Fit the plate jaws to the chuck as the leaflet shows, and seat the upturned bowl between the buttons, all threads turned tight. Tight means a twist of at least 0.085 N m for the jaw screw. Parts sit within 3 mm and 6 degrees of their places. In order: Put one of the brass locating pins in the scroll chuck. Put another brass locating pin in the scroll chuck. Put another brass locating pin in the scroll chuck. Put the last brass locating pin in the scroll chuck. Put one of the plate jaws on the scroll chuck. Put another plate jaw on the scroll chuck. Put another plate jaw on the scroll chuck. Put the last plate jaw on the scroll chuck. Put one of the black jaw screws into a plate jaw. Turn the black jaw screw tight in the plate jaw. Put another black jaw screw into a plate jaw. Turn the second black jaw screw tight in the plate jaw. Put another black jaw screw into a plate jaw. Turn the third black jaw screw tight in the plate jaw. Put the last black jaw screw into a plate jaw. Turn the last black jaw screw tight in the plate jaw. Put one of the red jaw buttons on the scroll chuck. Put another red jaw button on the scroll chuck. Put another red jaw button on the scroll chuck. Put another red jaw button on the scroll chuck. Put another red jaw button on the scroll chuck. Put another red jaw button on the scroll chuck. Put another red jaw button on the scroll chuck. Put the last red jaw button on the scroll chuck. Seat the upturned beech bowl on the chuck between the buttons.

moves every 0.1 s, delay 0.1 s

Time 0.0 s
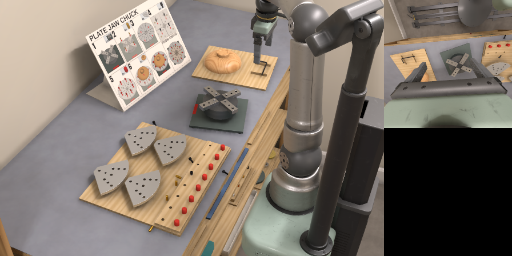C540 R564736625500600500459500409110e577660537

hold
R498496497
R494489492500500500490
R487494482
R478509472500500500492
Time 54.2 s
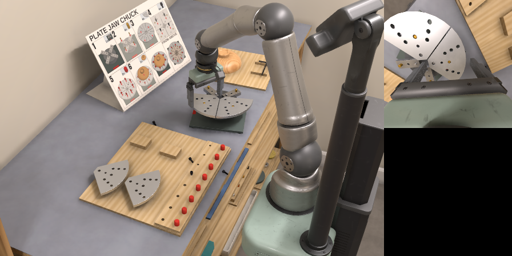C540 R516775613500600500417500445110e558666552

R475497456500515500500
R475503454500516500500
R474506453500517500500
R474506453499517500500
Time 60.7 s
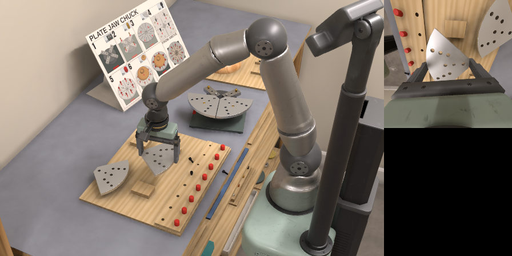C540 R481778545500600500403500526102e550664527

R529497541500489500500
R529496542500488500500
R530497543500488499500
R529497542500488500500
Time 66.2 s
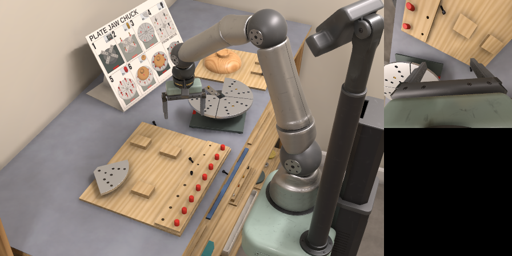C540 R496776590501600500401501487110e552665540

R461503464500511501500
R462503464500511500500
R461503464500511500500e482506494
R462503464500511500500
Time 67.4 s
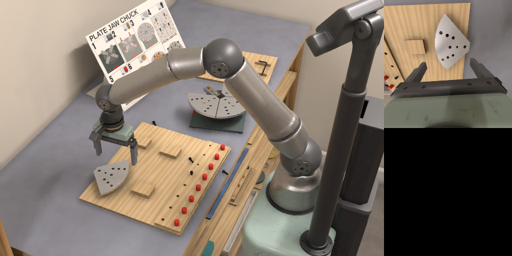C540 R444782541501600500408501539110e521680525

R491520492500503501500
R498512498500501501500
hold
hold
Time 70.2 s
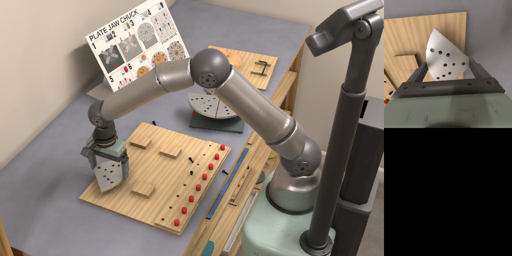C540 R442789540500600500408500539102e517683524

R528487536500474500500
R529490536500472500500
R529493536500472499500
R530493538500472499500
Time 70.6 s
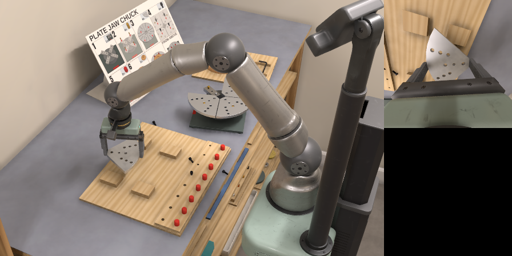C540 R453783554500600500400500503102e527676532

R530493537500472500500
R530492537500472500500
R530492537500472499500
R530493537500472499500
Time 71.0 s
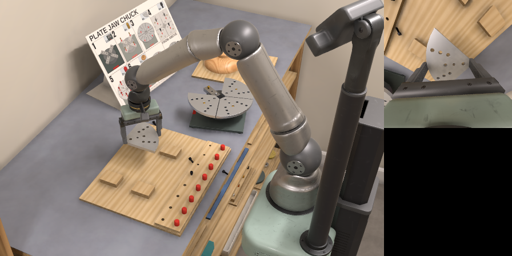C540 R467780571499600500408500461102e536672540

R530493537500472500500
R530493537500472500500
R530493537500472500500
R530493537500472500500
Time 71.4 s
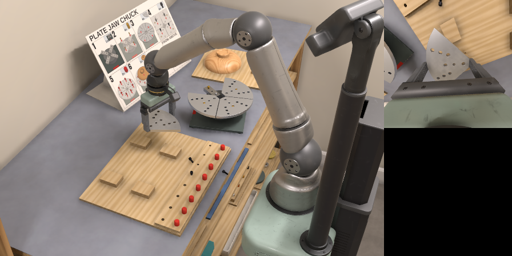C540 R482777589500600500437500422102e546669548

R530493537500472499500
R530493537500472499500
R530493537500472500500
R529493537501472500500
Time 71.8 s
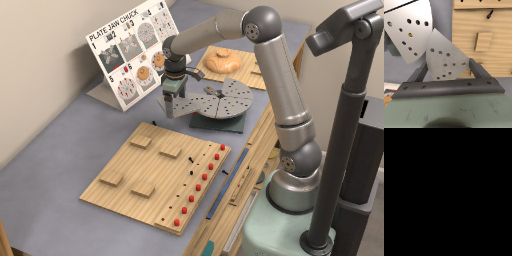C540 R493775603500600499470500404102e551669553

R529493537501472500500
R530493537500472500500
R531493537500472500500
R530494536500472500500
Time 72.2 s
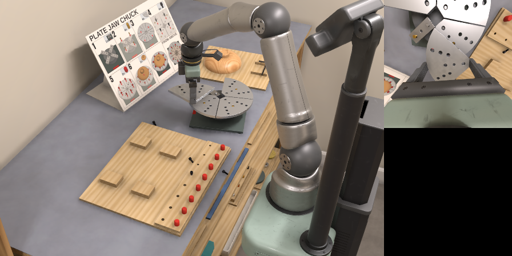C540 R507772620500600500513500401102e558669559

R528500535501472500500e515508521
R526507533501475500500
R517514521500484500500
R507517508500493500500
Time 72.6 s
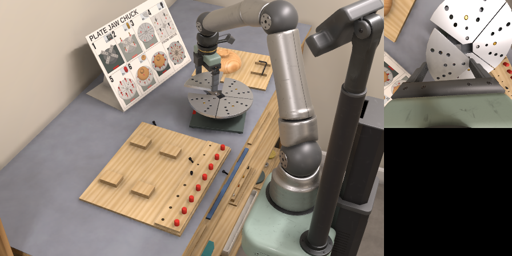C540 R519772635500600500552500415102e564673568

R501512502
hold
hold
hold
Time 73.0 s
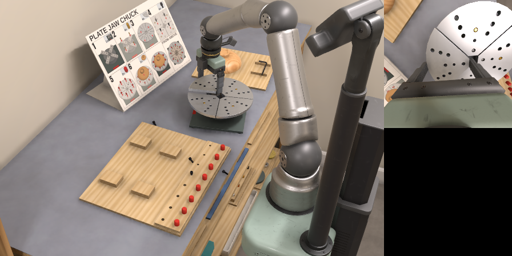C540 R521777638500600500557500418102e564675571

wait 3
R499503500
R499508500
R500510500
R500508500
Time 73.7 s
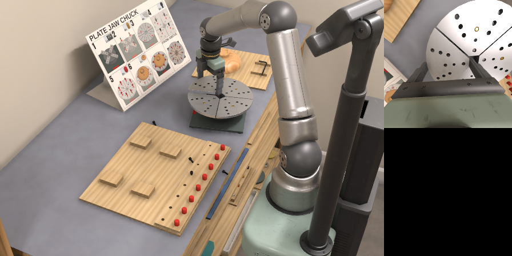C540 R521780638500600500557500418102e563676572

R500505500
R500501500
hold
hold
R500501500500500500510
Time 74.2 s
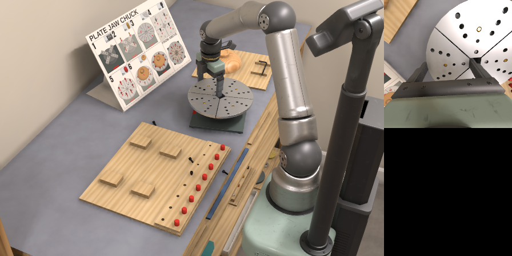C540 R521781638500600500557500418102e563676573

hold
hold
hold
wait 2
R500489500
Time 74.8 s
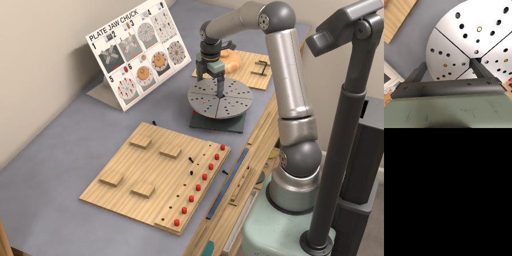C540 R521782638500600500557500418110e563676573

R499479496500500500491
R497479481
R494486465500499500482
R492493455
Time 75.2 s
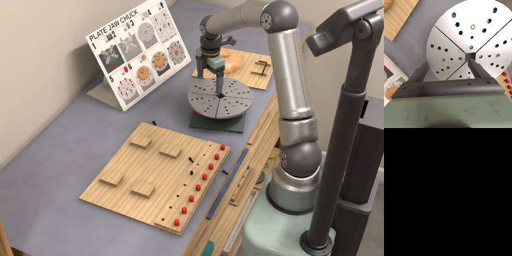C540 R520775634500600500557500418101e564673568

R492500452500500500490
R492503451
R492503451499500500490
R492503451
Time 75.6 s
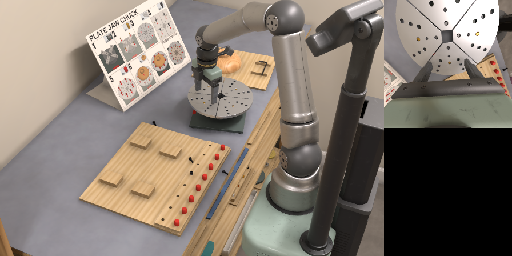C540 R517774613500600501558501418081e565666555

R492504451500500499490
R492504450
R492503450499500500489
R492503451
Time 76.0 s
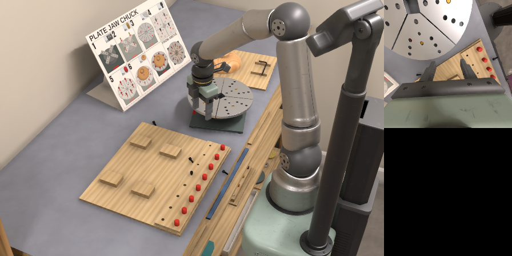C540 R513776592500600501558500418061e566662543

R492503451500500500490
R492503451
R492503450499500500490
R491504451
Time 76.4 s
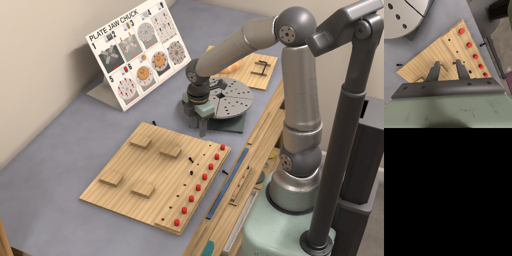C540 R509777570500600501557501418040e568660533

R492505451500500500493
R493514457
R494522465
R496525479
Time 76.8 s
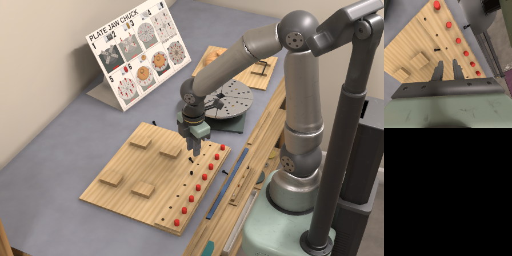C540 R506780549500600501557501418023e568659528

R499521492
R500512499
hold
R500500500
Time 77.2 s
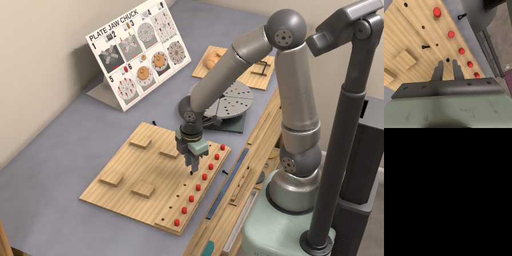C540 R505789543500600500557500418023e562661533

hold
hold
hold
R500506501
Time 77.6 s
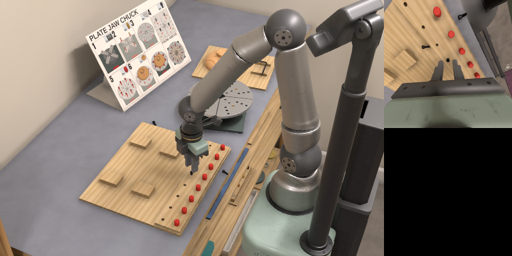C540 R505789543500600500557500418023e562661533

R500512501
R499513500
R500511500
R500506500
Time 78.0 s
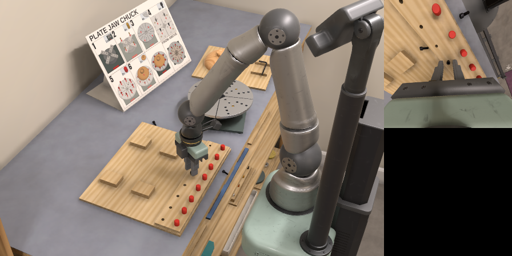C540 R505794543500600500557500418023e558662536

hold
hold
R500500500500500500477
hold
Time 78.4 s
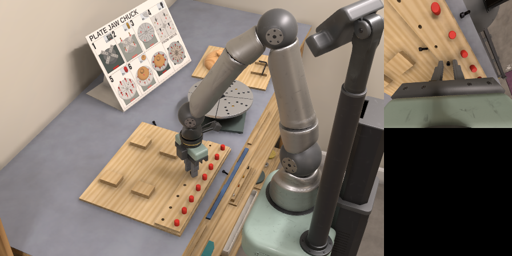C540 R505795543500600500557500418021e557662536

hold
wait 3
R500489500
R501476501
R504466508499498500500
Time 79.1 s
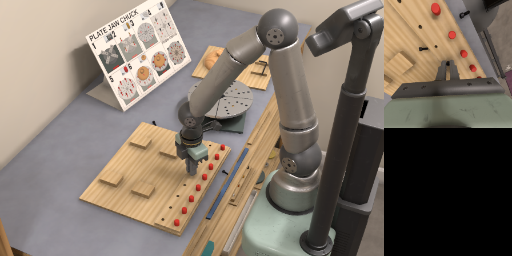C540 R505793544500600500557500418008e559662535

R507463518499495500500
R512472531499492501500
R516485541499489501500
R518492546499488501500
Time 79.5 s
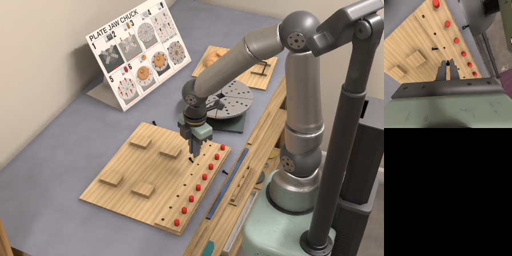C540 R508778551499600499563500422008e570659526

R519493547500488501500
R520493547500488500500
R519493547499488500500
R519494547499488501500
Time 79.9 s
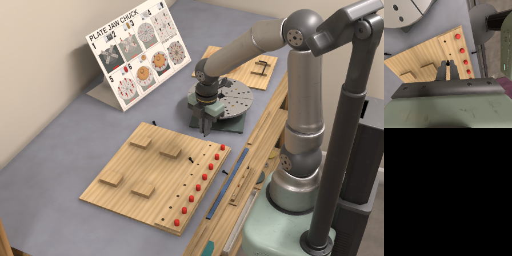C540 R516775572498600498576500435008e572659529

R519494547500488501500
R518494547500488500500
R518493547499488500500
R519493547499488501500e502505527
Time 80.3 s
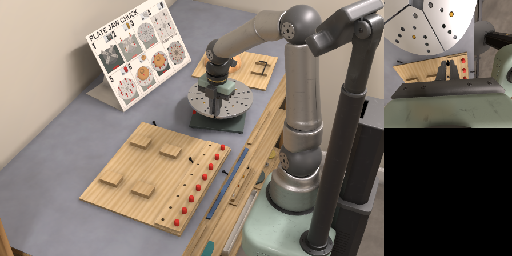C540 R525772592497600496587500450008e571660538

R519494546499488501500
R519494546499488500500
R518494546499489500500
R518496546499489500500
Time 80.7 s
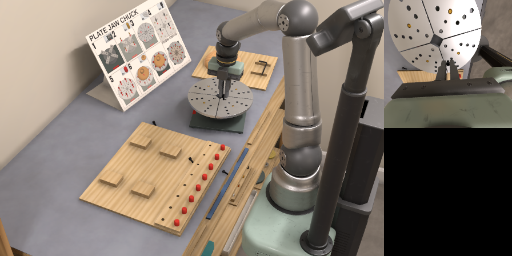C540 R533769613498600493595500467008e572663550

R517500543499489500500
R511508528500493500500
R505515513501497500500
R502511504
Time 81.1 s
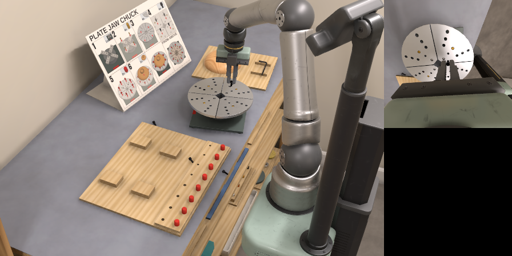C540 R540770631499600491598500482008e573669564

hold
hold
hold
hold
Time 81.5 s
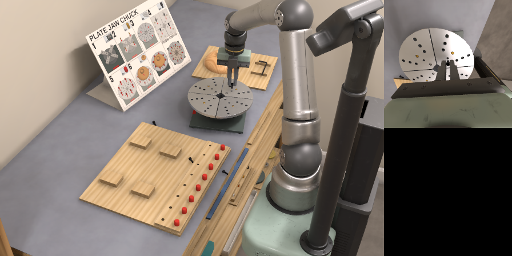C540 R541772631499600492598500482008e573669564

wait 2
R500504500503500500500
R499507500506500499500
R499508500506500499500
R500509500504500499500
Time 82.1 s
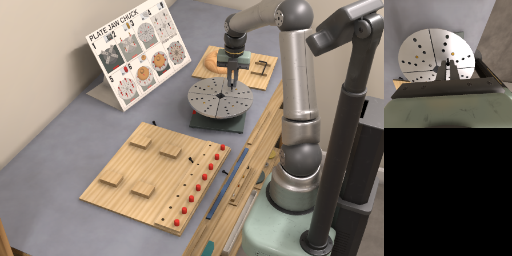C540 R540774631499600496598500482008e572668563

R500510500502500500500
R500508500
R500505500
hold
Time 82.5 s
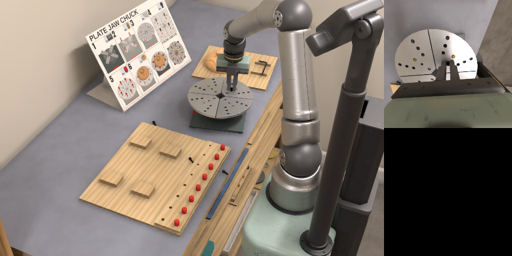C540 R540778631500600500598500482008e572669563

hold
R499502500500522500500
R499502500500544500500
R499502500500552500500
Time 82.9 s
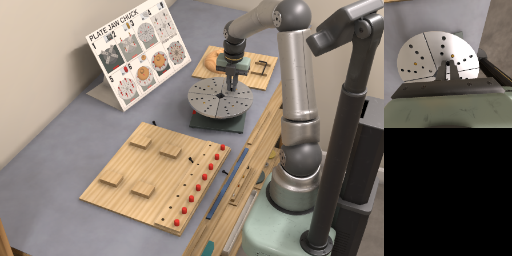C540 R540778631500600500592500461008e571669563

R499502500500553500500
R499502500500553500500
R499502500500554500500
R499502500500553500500
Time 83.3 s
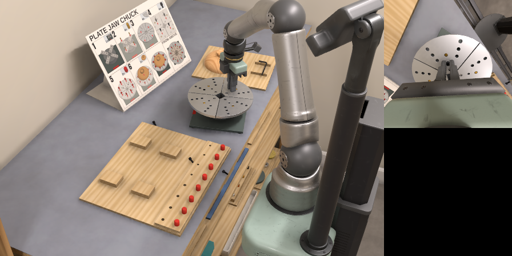C540 R540778631500600500536500407008e567668561

R499502500500553500500
R499502500500553500500
R499502500500554500500
R499502500500554500500
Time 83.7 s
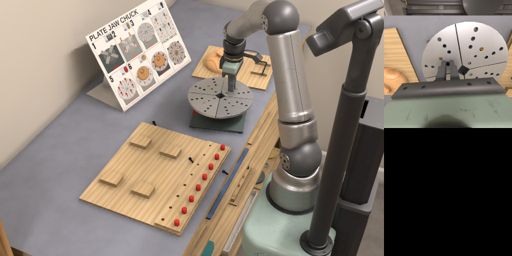C540 R541778631500600500458500409008e563668560

R499502500500553500500
R499502500500553500500
R499502500500553500500
R499502500500553500500
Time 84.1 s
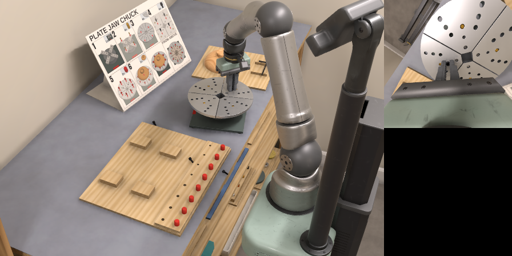C540 R541778631500600500402500478008e557669558

R499502500500553500500
R499502500501554500500
R499502500501554500500
R499502500500553500500
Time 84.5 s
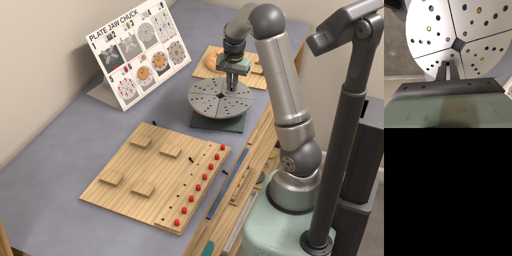C540 R541778631500600500412500547008e554670557

R499502500500553501500
R499502500500553501500
R499502500500553500500
R499502500500553500500
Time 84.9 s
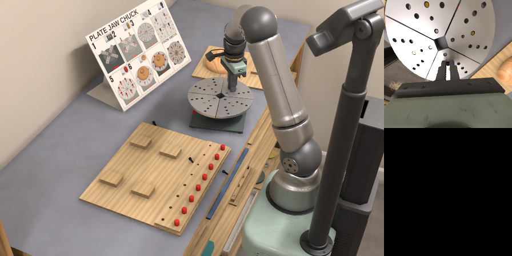C540 R541778631500600500472500596008e548671555

R499502500500554500500
R499502500500554500500
R499502500500553500500
R499502500500553500500
